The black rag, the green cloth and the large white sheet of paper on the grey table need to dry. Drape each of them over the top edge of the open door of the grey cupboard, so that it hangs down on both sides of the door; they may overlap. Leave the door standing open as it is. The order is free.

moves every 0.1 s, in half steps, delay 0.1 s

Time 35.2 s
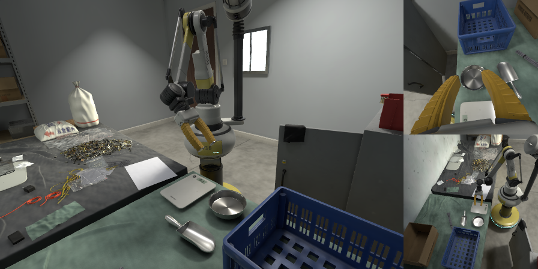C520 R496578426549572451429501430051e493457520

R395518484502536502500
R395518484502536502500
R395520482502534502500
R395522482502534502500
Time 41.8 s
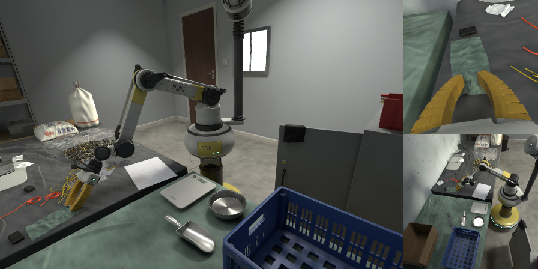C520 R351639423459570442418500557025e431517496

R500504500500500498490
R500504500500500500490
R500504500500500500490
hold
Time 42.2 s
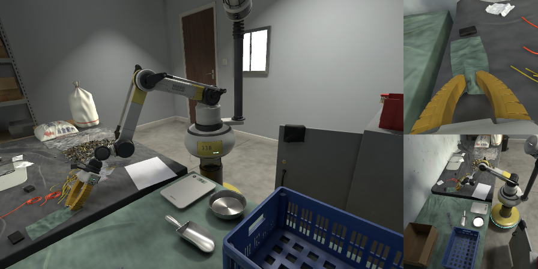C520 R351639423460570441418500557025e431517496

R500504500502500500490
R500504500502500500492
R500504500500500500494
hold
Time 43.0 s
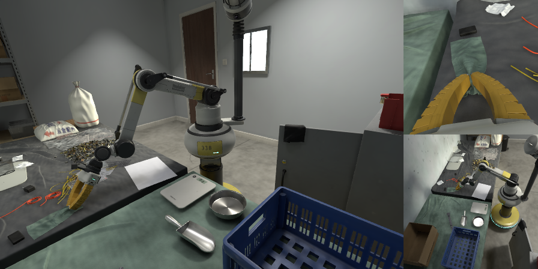C520 R351638422459570442418500557002e432516496

R495444490
R495426488500498498500
R503412490500496500500
R512408497500494500500
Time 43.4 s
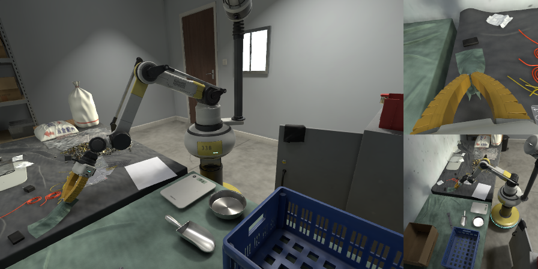C520 R351623420461571442417500556002e436505499

R528408502500490500500
R540414506498488502500
R549418511498486502500
R553422515498484500500
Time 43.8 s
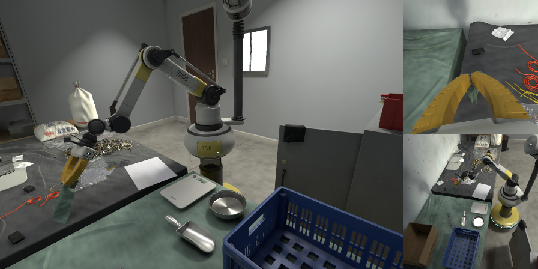C520 R359604421466571439413500549002e444488504

R549428515498484500500
R541440512500486500500
R532456508500490500500
R520472505498494500500
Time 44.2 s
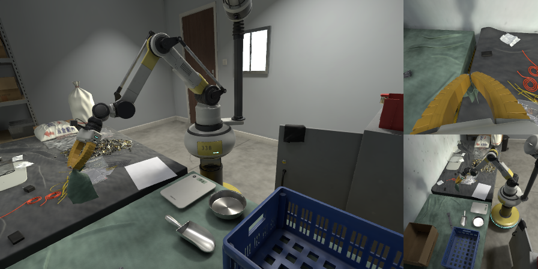C520 R368590424472571436408500540002e453477510

R510488503
R502496500
hold
hold
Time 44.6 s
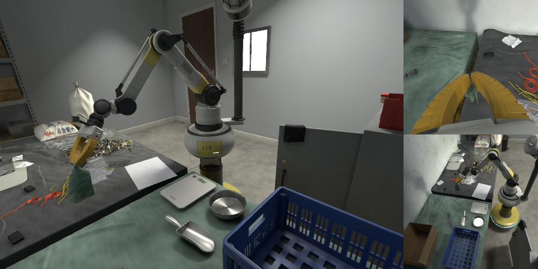C520 R369588424473571435408500539002e454476511

hold
hold
hold
hold
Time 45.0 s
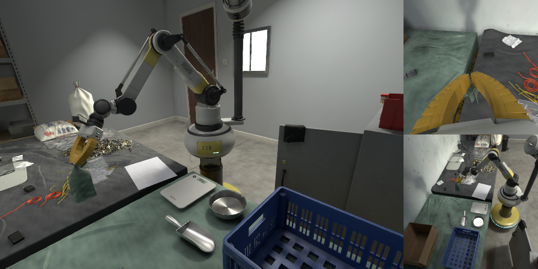C520 R369588424473571435408500539002e454476511

hold
hold
hold
hold
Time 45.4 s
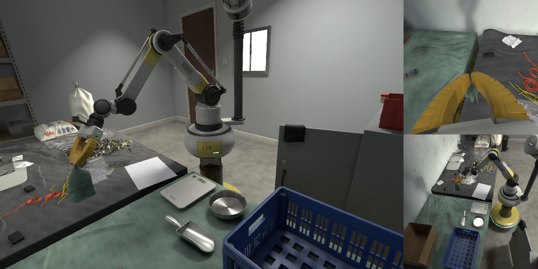C520 R369588424473571435408500539002e454476511

hold
hold
hold
hold
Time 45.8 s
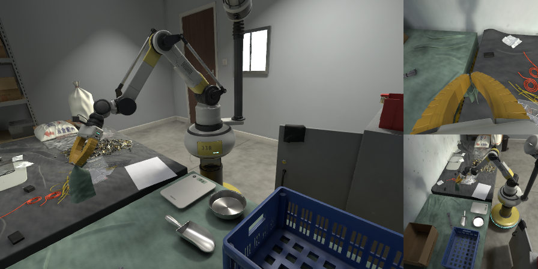C520 R369588424473571435408500539002e454476511

hold
hold
hold
hold
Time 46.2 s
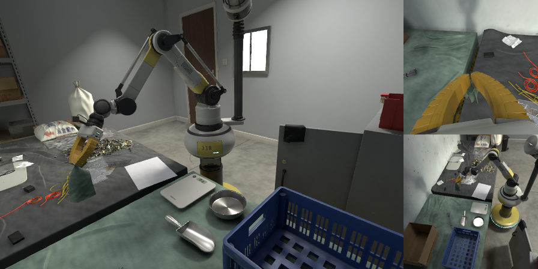C520 R369588424473571435408500539002e454476511

hold
hold
hold
hold
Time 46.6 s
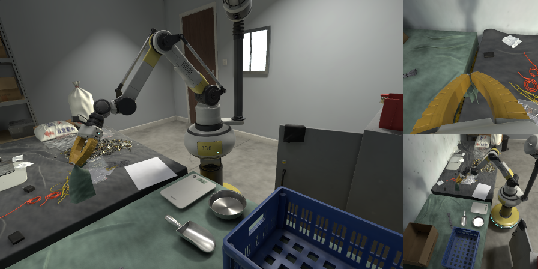C520 R369588424473571435408500539002e454476511

hold
hold
hold
hold
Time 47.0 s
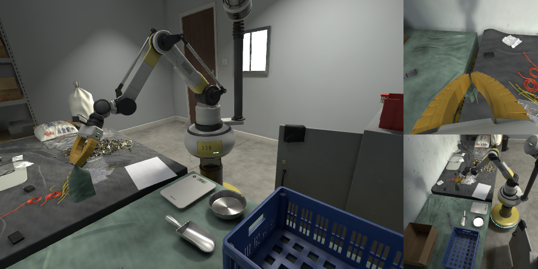C520 R369588424473571435408500539002e454476511

hold
hold
hold
hold
hold
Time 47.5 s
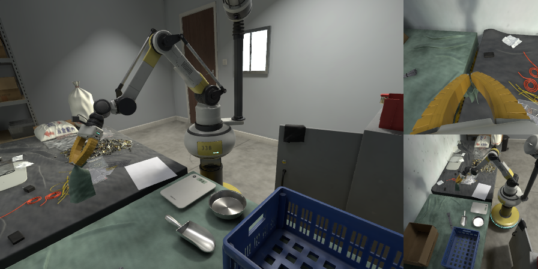C520 R369588424473571435408500539002e454476511

hold
hold
hold
R522490493502494500500
R547478485502488500500
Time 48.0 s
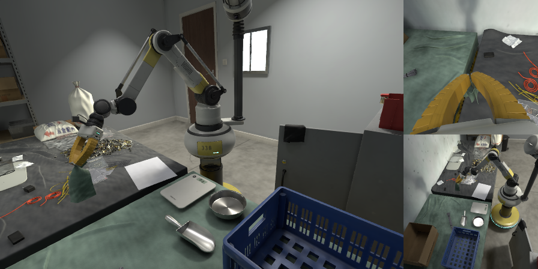C520 R371588424474571435407500537002e455475511

R571466478502482500500
R588460475502478498500
R597458478502476498500
R601458480500476500500
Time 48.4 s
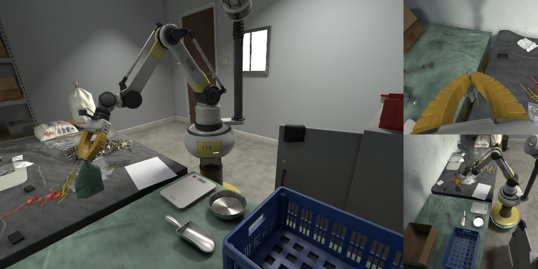C520 R390579419484572433403500522002e465468514

R601460484500476498500
R603460488500474498500
R605462492500474498500
R606464496500474498500
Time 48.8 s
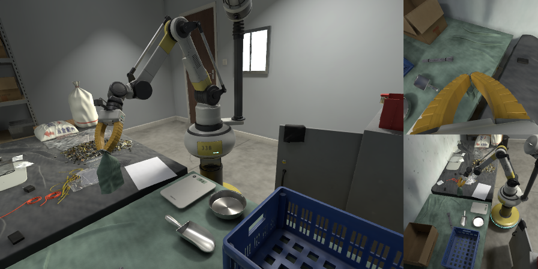C520 R412571416497573432400500504002e476461519

R606466502500472498500
R604468506498474498500
R603470512498474498500
R605472516498472500500
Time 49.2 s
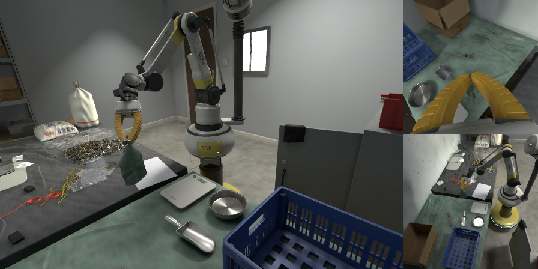C520 R436563418511573433401500485002e488456526

R605474518498470498500
R605476516498470498500
R609478516498468498500
R609480514500466498500
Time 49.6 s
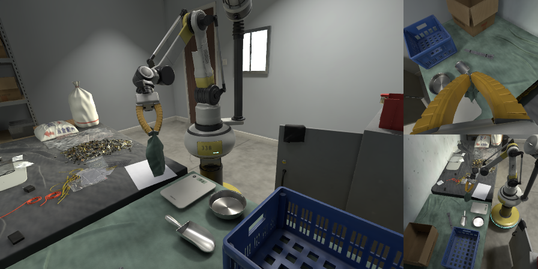C520 R459558421525572436407500463002e497453534

R609480514500466498500
R609480512498466498500
R609480512498464498500
R610482510500462498500
